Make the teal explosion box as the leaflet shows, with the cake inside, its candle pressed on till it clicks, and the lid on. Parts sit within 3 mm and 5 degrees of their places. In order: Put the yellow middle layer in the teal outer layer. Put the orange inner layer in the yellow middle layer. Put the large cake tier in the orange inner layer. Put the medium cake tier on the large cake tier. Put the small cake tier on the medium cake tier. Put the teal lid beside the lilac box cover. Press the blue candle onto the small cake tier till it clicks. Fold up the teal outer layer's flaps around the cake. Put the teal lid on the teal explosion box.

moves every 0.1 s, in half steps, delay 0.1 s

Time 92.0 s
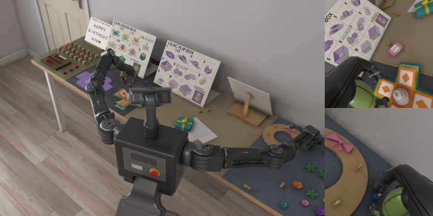C539 R692831573504600504567494574025t515527624i523567625m506567625r490540566l479539560e619776502 L447804684500600500401500484038t515480624i524427625m506426625r490460566l479461559e410766611

hold
Rt500504500i500495500m500496500
hold
Ri500495500m500496500
Rt500503500i500495500m500496500
Rt500503500i500495500m500496500
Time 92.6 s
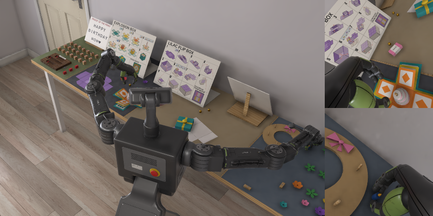C539 R692831573504600504567494574016t515531624i523561625m506563625r490540566l479539560e619776502 L447804684500600500401500484038t515480624i524427625m506426625r490460566l479461559e410766611

Ri500495500m500496500
Rt500503500m500496500
Rt500503500m500496500
Rt500503500
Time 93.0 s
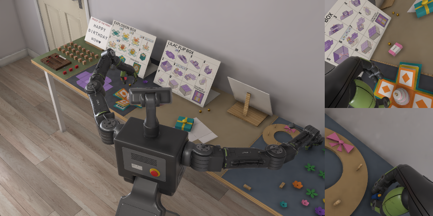C539 R692831573504600504567494574008t516534624i523556626m506558625r490540566l479539560e619776502 L447804684500600500401500484038t515480624i524427625m506426625r490460566l479461559e410766611

Rt499500500i500499500m499500500
Rt500504499i500497499m500498499r500500499l500500499
R498498500t500509497i499495498m500496498r500500497l500500497
Rt501510497i499495498m500495498l501500497
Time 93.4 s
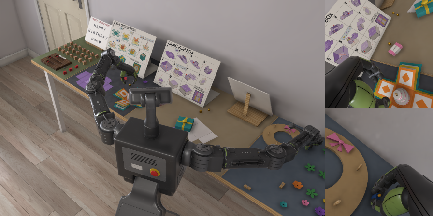C539 R692831573504600504567494574007t515535624i524555625m506558625r490540566l479539559e619776502 L447804684500600500401500484038t515480624i524427625m506426625r490460566l479461559e410766611

Rt500508498r500500497
Rt500507498r500500497l501501498
Rl501500498
Rr500500497l500500498
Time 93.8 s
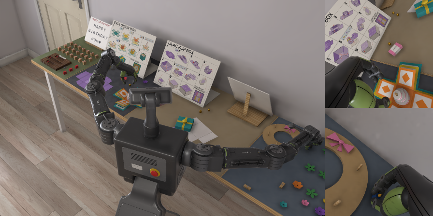C539 R692832573504600504567494574005t515536624i523554625m506557625r490540561l479540555e619776502 L447804684500600500401500484038t515480624i524427625m506426625r490460566l479461559e410766611

R498484498r500500497l500500498
R498464498
R496440499r500501497l500501498
R492418499
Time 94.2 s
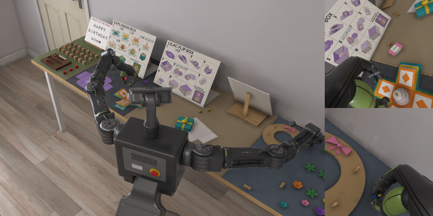C539 R692825573504600504567494574005t515536624i523554625m506557625r491540559l479540553e619774501 L447804684500600500401500484038t515480624i524427625m506426625r490460566l479461559e410766611

R481408495
R461406492502500500500r499501499l500501499
R449408490502502500500e500470453
R445410489t500508497m500495498r499501499l500501499
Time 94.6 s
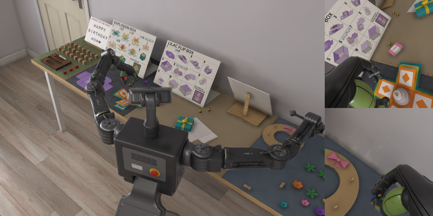C539 R686805571505600505567493574005t515536624i523554625m506557625r490541557l478541552e619768492 L447804684500600500401500484038t515480624i524427625m506426625r490460566l479461559e410766611

R441414490500502502500t501510497i499496499m500494498r500501499
R435420489t501511496m500494497
R423430485500502502500i499495499r500501499
R412446483i499495498m499493497
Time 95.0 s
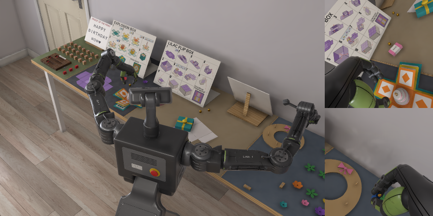C539 R671787569504600505568493573004t516536624i523554625m507557625r490542556l478542551e618765484 L447804684500600500401500484038t515480624i524427625m506426625r490460566l479461559e410766611

R404464482500502502500
R400480481500504502500
R398492481
R395496483500502502500
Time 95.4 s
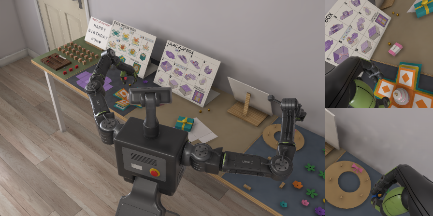C539 R650782565505600505570493571004t516536623i523553625m506557625r490543556l478542551e616766475 L447804684500600500401500484038t515480624i524427625m506426625r490460566l479461559e410766611

R393498482500502502500
R394500480500502502500
R398500481500502502500
R400500481498502502500
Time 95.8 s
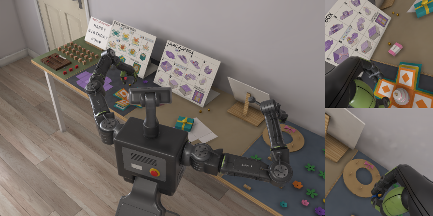C539 R625782560505600505572493569004t516536623i523553625m506557625r490543556l478542551e615767470 L447804684500600500401500484038t515480624i524427625m506426625r490460566l479461559e410766611

R412500483498502502500
R431500489500502502500
R457498493t499511497
R480498497t499509498i499497499m500494498
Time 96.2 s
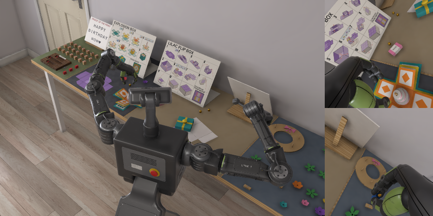C539 R612782558505600505573493568004t515536624i523553625m506557625r490543556l478542551e615767471 L447804684500600500401500484038t515480624i524427625m506426625r490460566l479461559e410766611

Rt499507498i500497499m500495498r500501500
R500500498
R500500498500500502500
Ri499498500 B500503500
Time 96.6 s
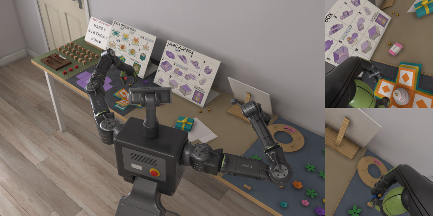C539 R612782558504600504573494568004t515536624i524553625m506557625r490543556l478542551e615767471 L447804684500600500401500484038t515480624i524427625m506426625r490460566l479461559e410766611

B502510500
Ri499498499 B504521500
B506532500
B507541500
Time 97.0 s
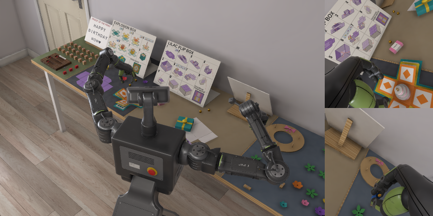C539 R606783562504600505573494568004t515536624i523553625m506557625r490543556l478542551e608767476 L440803688499600500401500484038t515480624i524427625m506426625r490460566l479461559e403766616

B509549501
B510556501
B511560500
B511562500
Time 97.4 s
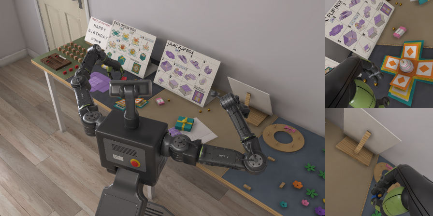C539 R585782575504600504573494568004t515536624i523553625m506557625r490543556l478542551e588767489 L419804701500600500401500483038t515480624i524427625m506426625r490460566l479461559e382766629

B511562500
B511561501
B511557501
B510551500
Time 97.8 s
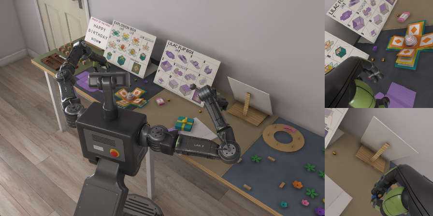C539 R559782592504600504573494568004t515536624i523553625m506557625r490543556l478542551e565767504 L392804718500600500401500483038t515480624i524427625m506426625r490460566l479461559e359766643

B508544500
B506536500
B504526500
B503515500
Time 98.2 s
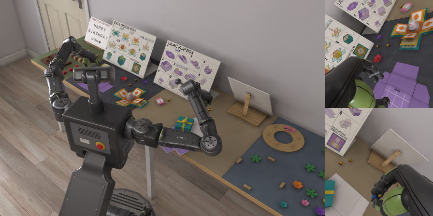C539 R547782599504600504573494568004t515536624i523553625m506557625r490543556l478542551e550767512 L381804725500600500401500483038t515480624i524427625m506426625r490460566l479461559e345766652

hold
hold
hold
hold
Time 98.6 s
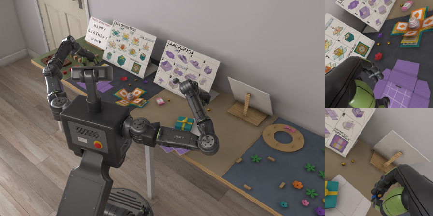C539 R547783599504600504573494568004t515536624i523553625m506557625r490543556l478542551e549767513 L381803725500600500401500483038t515480624i524427625m506426625r490460566l479461559e344766652

hold
hold
hold
hold
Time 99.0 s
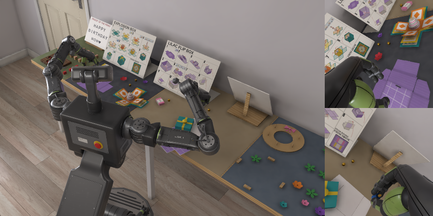C539 R546782600504600504573494568004t515536624i523553625m506557625r490543556l478542551e549767513 L380804725500600500401500483038t515480624i524427625m506426625r490460566l479461559e344766652

R480504513500496500500 L513504492488492496500
R456510533500490500500 L527510486477484492500
R435516550500486500500 L537518482465476490500
R421522560500482500500 L546520479458470485500
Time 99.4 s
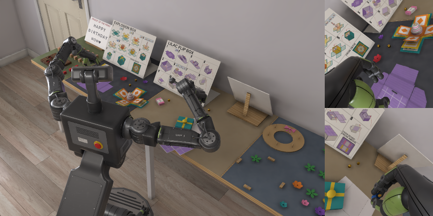C539 R538785606504600505568494573004t515536624i523553625m506557625r490543556l478542551e551765521 L386806722505599484404501472038t515480624i524427625m506426625r490460566l479461559e347768654

R416524565500482500500 L549520476455468480500
R414522565500482500500i500498500m500494497 L549516474455468476500
R414520565502480500500e499488595 L549514472458468475500
R414522565502480500500e492488596 L547514471458468473500
